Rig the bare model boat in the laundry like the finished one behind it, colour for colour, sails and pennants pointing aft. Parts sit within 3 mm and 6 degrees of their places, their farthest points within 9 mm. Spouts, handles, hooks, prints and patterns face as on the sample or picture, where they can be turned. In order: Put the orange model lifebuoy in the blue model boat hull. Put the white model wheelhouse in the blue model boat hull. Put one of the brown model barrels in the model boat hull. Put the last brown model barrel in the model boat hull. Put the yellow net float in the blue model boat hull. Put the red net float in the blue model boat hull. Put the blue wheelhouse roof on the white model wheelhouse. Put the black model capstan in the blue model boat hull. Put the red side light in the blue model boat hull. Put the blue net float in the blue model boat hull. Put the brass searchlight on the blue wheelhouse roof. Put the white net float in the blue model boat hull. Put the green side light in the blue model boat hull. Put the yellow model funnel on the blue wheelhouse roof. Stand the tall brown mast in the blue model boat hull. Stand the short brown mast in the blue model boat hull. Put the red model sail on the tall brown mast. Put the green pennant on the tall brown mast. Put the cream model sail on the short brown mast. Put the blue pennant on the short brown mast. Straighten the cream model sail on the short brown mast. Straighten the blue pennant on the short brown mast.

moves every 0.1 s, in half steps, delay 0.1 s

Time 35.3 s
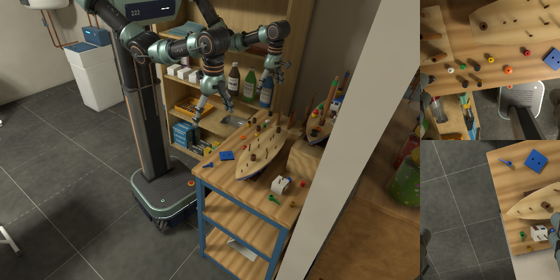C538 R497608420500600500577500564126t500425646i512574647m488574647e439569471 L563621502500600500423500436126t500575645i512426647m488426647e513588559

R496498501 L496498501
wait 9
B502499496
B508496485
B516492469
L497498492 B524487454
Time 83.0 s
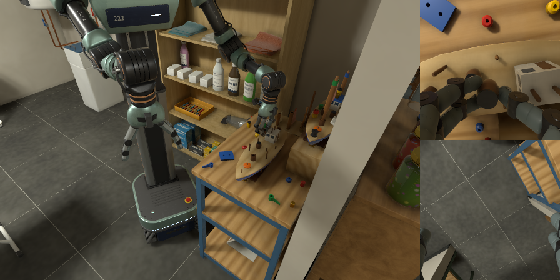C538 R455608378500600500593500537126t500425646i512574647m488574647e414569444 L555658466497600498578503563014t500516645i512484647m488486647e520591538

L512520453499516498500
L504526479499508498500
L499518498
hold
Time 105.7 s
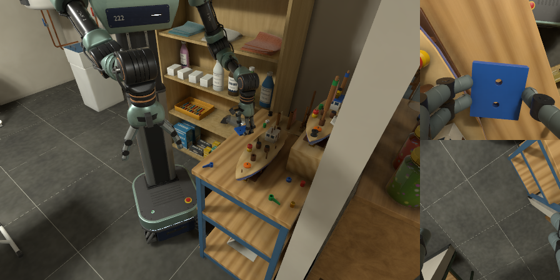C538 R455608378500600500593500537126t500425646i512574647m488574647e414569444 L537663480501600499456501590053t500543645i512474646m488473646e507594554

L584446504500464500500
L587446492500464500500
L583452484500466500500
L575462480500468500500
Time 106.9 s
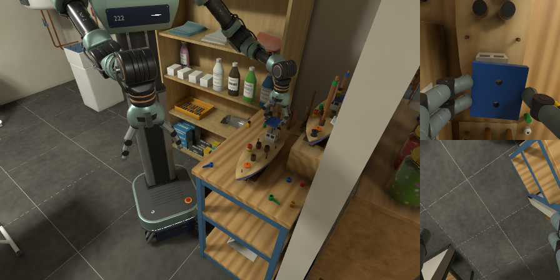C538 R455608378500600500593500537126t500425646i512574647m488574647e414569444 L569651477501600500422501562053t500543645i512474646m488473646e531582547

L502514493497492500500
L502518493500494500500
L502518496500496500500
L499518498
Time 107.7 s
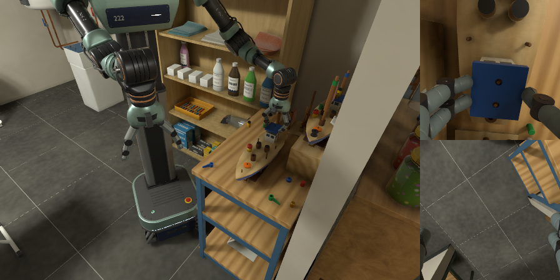C538 R455608378500600500593500537126t500425646i512574647m488574647e414569444 L570659475501600499419502558053t500543645i512474646m488473646e528585543

L497522500
L498512501
hold
hold
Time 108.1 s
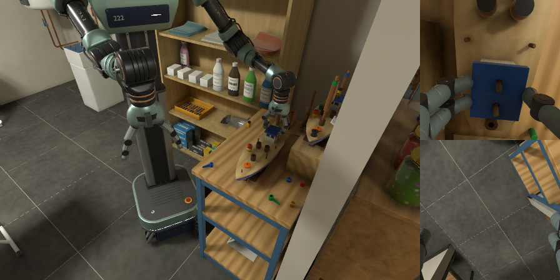C538 R455608378500600500593500537126t500425646i512574647m488574647e414569444 L570662475501600499419502558052t500543645i512474646m488473646e527586541

hold
Lt500486499i500510498m500510498
L497502502t500495500i500503500m500503500
L497500502t500501500i500499500m500499500
Lt500502500i500498500m500498500
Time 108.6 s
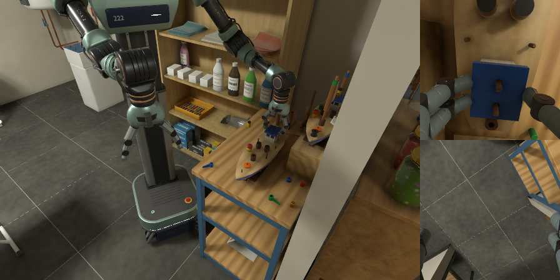C538 R455608378500600500593500537126t500425646i512574647m488574647e414569444 L570662475501600499419502559053t500544645i512474646m488473646e527586541

Lt500503500i500497500m500497500
Lt500504500i500496500m500496500
Lt500505500i500487500m500488500
L497492502t500501500
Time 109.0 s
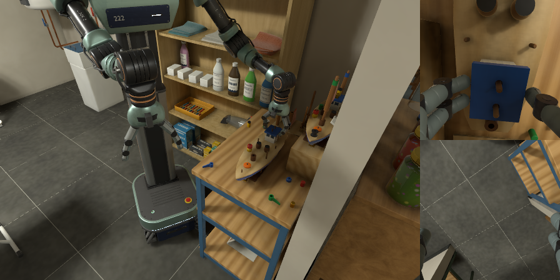C538 R455608378500600500593500537126t500425646i512574647m488574647e414569444 L570663475501600499419502558061t500548645i512470647m488469647e527586541

L499480508t500497500
L502468519t500494501
L508472547502500499500t500494500
L511484577t500496500
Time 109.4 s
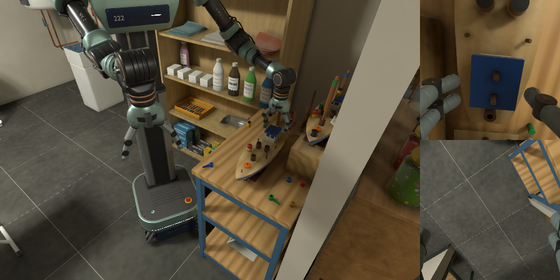C538 R455608378500600500593500537126t500425646i512574647m488574647e414569444 L570659477501600498419502558070t500546645i512460647m488460647e528585544

L514498598
L516508606500502497500
L517516608
L517518605500502497500
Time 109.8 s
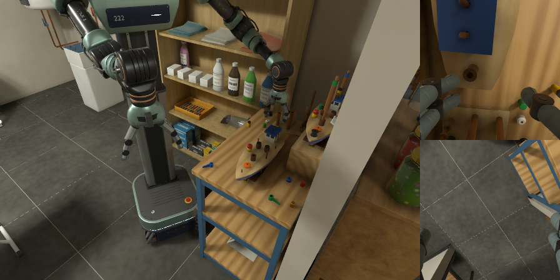C538 R455608379500600500593500537126t500425646i512574647m488574647e414569444 L574659498503600499419503559066t500543645i512459647m488459647e534574561

L517520605
L516520603502502499500
L517520608
L518518609500502497500
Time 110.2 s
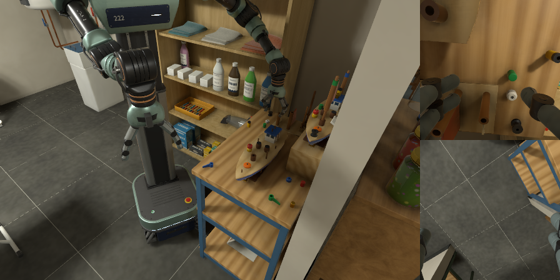C538 R455608378500600500593500537126t500425646i512574647m488574647e414569444 L578664520504600500420503560066t500543645i512459647m488459647e539560573

L517518608
L516522606502502499500
L516530603502502499500
L514540598
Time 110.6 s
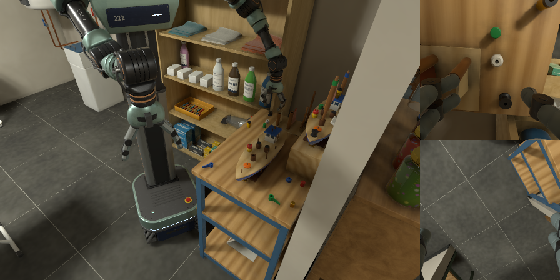C538 R455608378500600500593500537126t500425646i512574647m488574647e414569444 L582668539505600500421504561066t500543645i512459647m488459647e541551578

L512552579500500497500
L507558552
L502554529
L497538510502502499500
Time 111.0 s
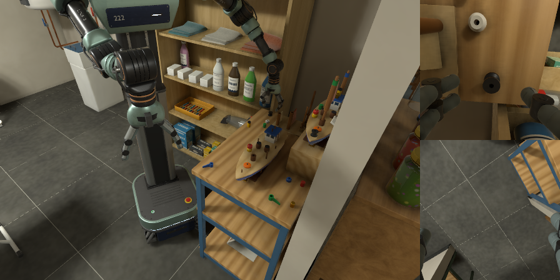C538 R455608378500600500593500537126t500425646i512574647m488574647e414569444 L585679556506600500421505561066t500543645i512459647m488459647e534561579

L497518502
hold
L498498501
hold
hold
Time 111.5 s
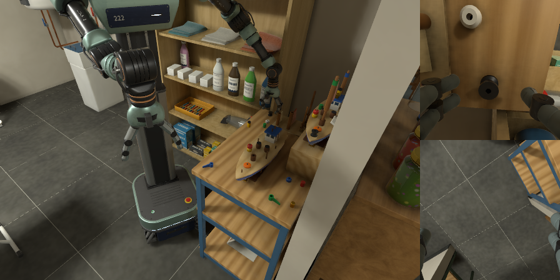C538 R455608378500600500593500537126t500425646i512574647m488574647e414569444 L585685557506600501422505562066t500543645i512459647m488459647e531567576

L501506504t500496500i500504500m500504500
L503516508t500489500i500511500m500511500
L503520508502498499500t500495500i500504500m500504500
L502520506i500502500m500502500
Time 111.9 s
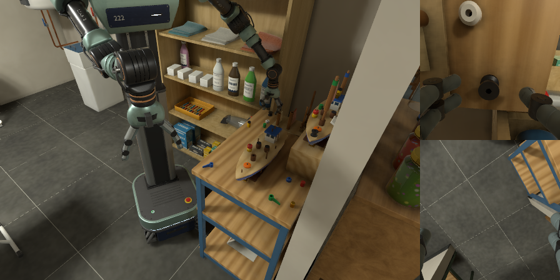C538 R455608378500600500593500537126t500425646i512574647m488574647e414569444 L586686558506600501422505562059t500539645i512463647m488463647e530569575

L501518504t500499500i500501500m500501500
L498516504t500492499i500507499m500507499
L497508502t500497500i500503500m500503500
Lt500497500i500503500m500503500
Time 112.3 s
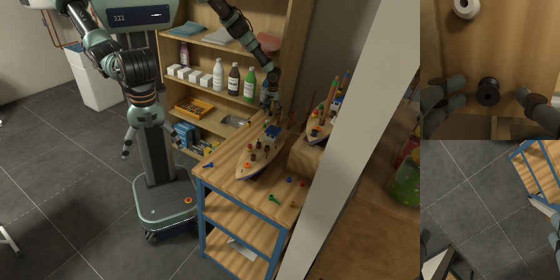C538 R455608378500600500593500537126t500425646i512574647m488574647e414569444 L587691559507600502421504561050t500534645i512467647m488467646e529574570

Lt500491499i500507499m500507499
Lt500497500i500502500m500502500
Li500502500m500502500
Lt500497501i500504501m500504501
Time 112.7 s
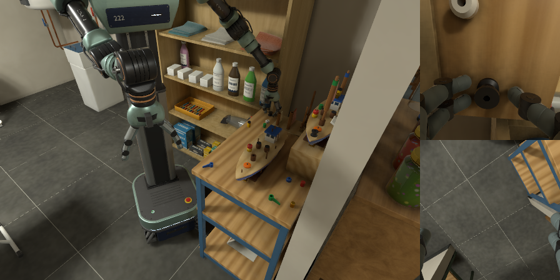C538 R455608378500600500593500537126t500425646i512574647m488574647e414569444 L586691559507600502421504561037t500527645i512473646m488473646e529575569

hold
Li500505500
Lt500495500i500505500m500505500
Lt500495500i500505500m500505500
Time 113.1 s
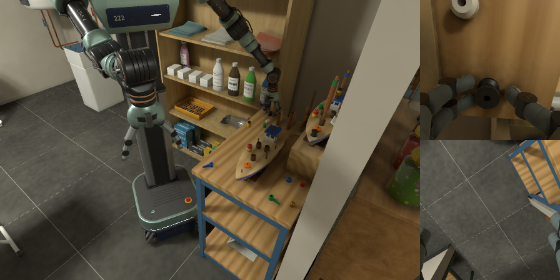C538 R455608378500600500593500537126t500425646i512574647m488574647e414569444 L586691559507600502421504561032t500525645i512475647m488475647e529575569

Lt500495500i500505500m500505500
Lt500495500i500505500m500505500
Lt500495500i500505500m500505500
Lt500495500i500505500m500506500
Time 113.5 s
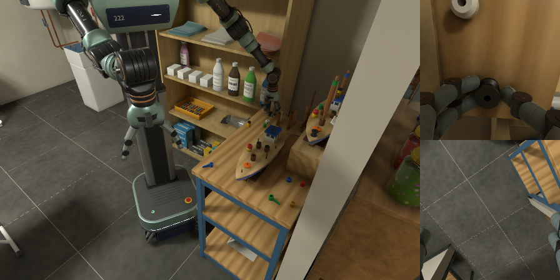C538 R455608378500600500593500537126t500425646i512574647m488574647e414569444 L586691559507600502421504561022t500519645i512481647m488481647e529575569

Lt500497499i500503499m500503499
Lt500491496i500507497m500506497
Lt500485493i500511495m500510495
Lt500484492i500512495m500511495
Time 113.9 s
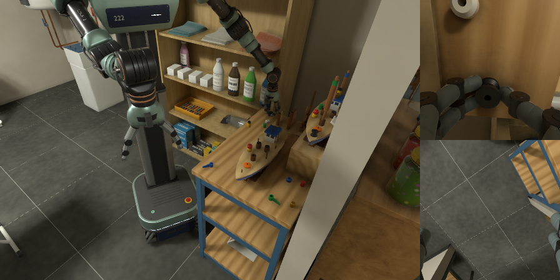C538 R455608378500600500593500537126t500425646i512574647m488574647e414569444 L586691559507600502421504561017t500517646i512483647m488484647e529575569

L497494500t500484493i500513495m500511496
L496478495500502500500t500485494
L490462487
L473452465500506500500
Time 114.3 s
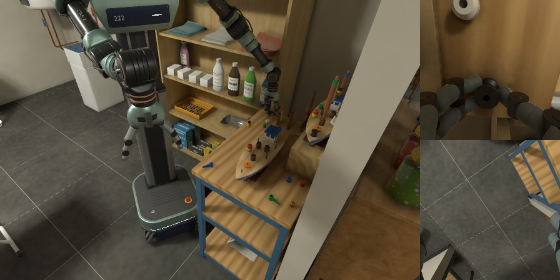C538 R455608378500600500593500537126t500425646i512574647m488574647e414569444 L586691559507600502421504561014t500515645i512484646m488485646e529573571

L455452441500510500500
L442458421500514500500
L437464407498514501500
L436470406500514503500
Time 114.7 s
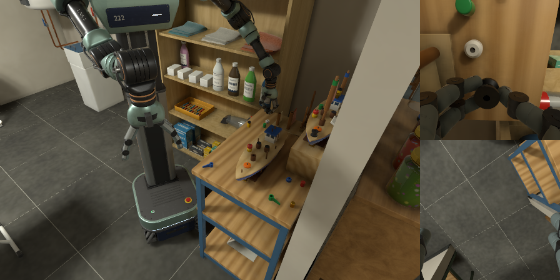C538 R455608378500600500593500537126t500425646i512574647m488574647e414569444 L580682550507600502425504566014t500516645i512484646m488485646e532564579

L437472407501514502500
L437474407500516500500
L439474406498516501500
L440474408498514501500
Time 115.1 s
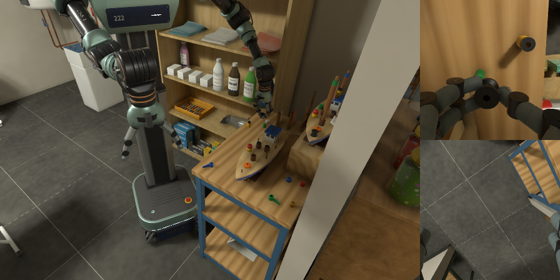C538 R455608378500600500593500537126t500425646i512574647m488574647e414569444 L567676530507600502432503573014t500516645i512484646m488485646e530566579

L442474404498514501500
L444474400500516500500
L448474402500516500500
L449472400500514500500
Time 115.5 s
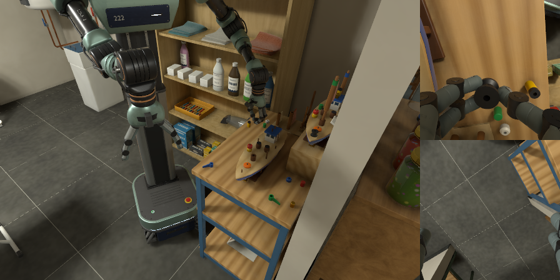C538 R455608378500600500593500537126t500425646i512574647m488574647e414569444 L554670507506600500442504581014t500516645i512484646m488485646e523577573

L453474398500514500500
L454472394500516500500
L458474396500516500500
L461474396500516500500
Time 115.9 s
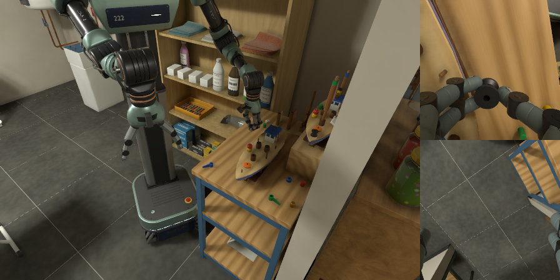C538 R455608378500600500593500537126t500425646i512574647m488574647e414569444 L545666488506600500450503586014t500516645i512484646m488485646e513591558

L463474395500516500500
L466472393499514498500
L467474394499514498500
L470474395500516500500
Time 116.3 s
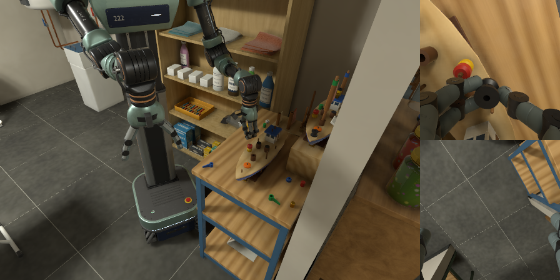C538 R455608378500600500593500537126t500425646i512574647m488574647e414569444 L537660462506600499461504592014t500516645i512484646m488485646e503598537

L469474390500516500500
L469478390500514500500
L471490396499514498500
L475512408499514498500
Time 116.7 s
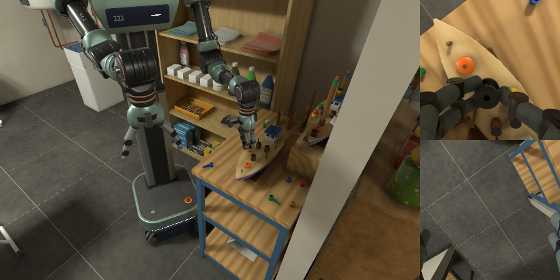C538 R455608378500600500593500537126t500425646i512574647m488574647e415569444 L531656439506600499472503596014t500516645i512484646m488485646e496597514

L480534430499510498500
L487544460
L493536485497502500500
L497522500
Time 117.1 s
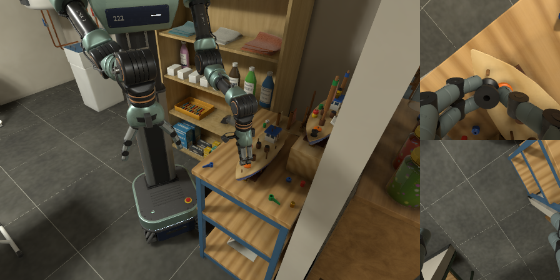C538 R455608378500600500593500537126t500425646i512574647m488574647e415569444 L527660424506600498479503598014t500516645i512484646m488485646e494591498

hold
hold
hold
L501506504500500503500
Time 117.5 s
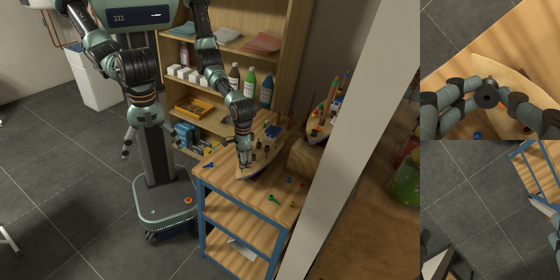C538 R455608378500600500593500537126t500425646i512574647m488574647e415569444 L526664423506600497479504598014t500516645i512484646m488485646e494591498

L502514503498500504500
L502516503498500504500
L500516503
L498518504
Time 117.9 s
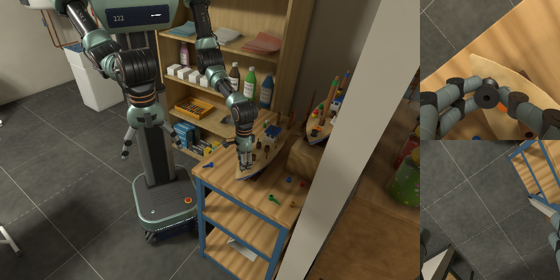C538 R455608378500600500593500537126t500425646i512574647m488574647e414569444 L527667423504600496479504598014t500516645i512484646m488485646e495591498

L498520501498500501500
L498524501
L498524501
L498514501
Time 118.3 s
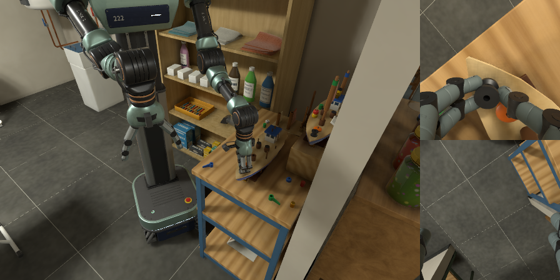C538 R455608378500600500593500537126t500425646i512574647m488574647e414569444 L527671423503600496479505598014t500516645i512484646m488485646e496590497

hold
hold
L500506503
Lt500489496i500511496m500507498
L498504504t500496499i500504499m500503500
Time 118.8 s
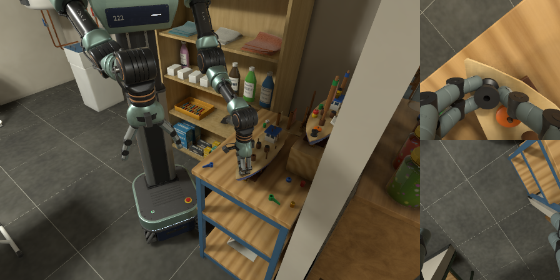C538 R454608378500600500593500537126t500425646i512574647m488574647e414569444 L527673423503600496479505598014t500516645i512484646m488485646e497589496

L498502504t500501500i500499500m500499500
L498500504t500502500i500498500m500498500
Lt500503500i500497500m500497500
Lt500505500i500496500m500496500
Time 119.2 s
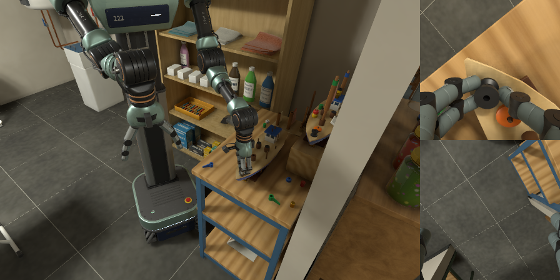C538 R455608378500600500593500537126t500425646i512574647m488574647e414569444 L527673423503600496479505598018t500517645i512481647m488483646e496589496

L497498502t500512501i500490500m500490500
Lt500514501i500492500
L498496504t500514501i500495500m500494500
L500480503t500510501
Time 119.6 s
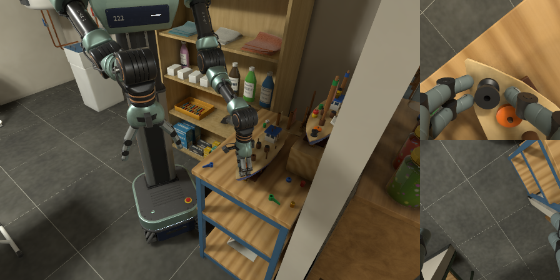C538 R455608378500600500593500537126t500425646i512574647m488574647e414569444 L527673423503600496479505598033t500525645i512474647m488475646e496589496

L504460505t500507500
L521442511500502500500t500499500
L541432521503504500500t500495500
L562424528503504500500
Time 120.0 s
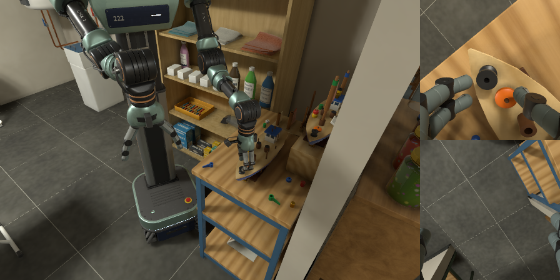C538 R455608378500600500593500537126t500425646i512574647m488574647e415569444 L530664425503600496480504598043t500533645i512473647m488473646e497591499

L570424532502504503500t500496500
L574426534502504503500
L577424535503506500500
L574426534503506500500
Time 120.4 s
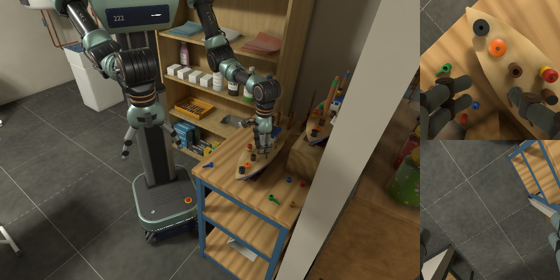C538 R455608378500600500593500537126t500425646i512574647m488574647e414569444 L545649431502600498483503599039t500529645i512473647m488473646e507590504

L573426533502506503500
L566432530502504503500
L559440528503504500500
L544456522
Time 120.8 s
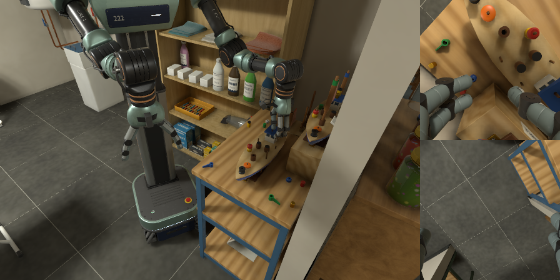C538 R455608378500600500593500537126t500425646i512574647m488574647e414569444 L559636437500600499487501599038t500529645i512473647m488473646e520585507

L529468515501502502500
L512482509
hold
hold
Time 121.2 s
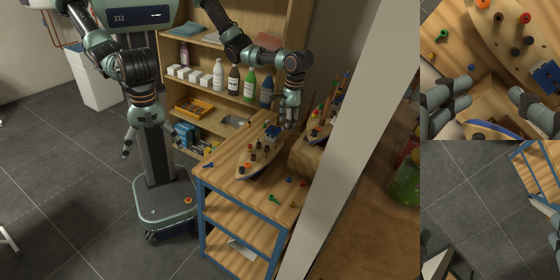C538 R455608378500600500593500537126t500425646i512574647m488574647e414569444 L566629440499600500488500599038t500529645i512473647m488473646e526582509

hold
B503498500
B511491500
B523480501
B534470501
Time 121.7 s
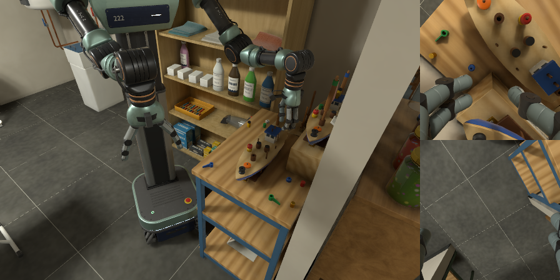C538 R455607377499600500593501537126t500425646i512574647m488574647e414569442 L566629439499600500488500599038t500529645i512473647m488473646e525582506

B541464501
B544462501
B542464501
B536470500
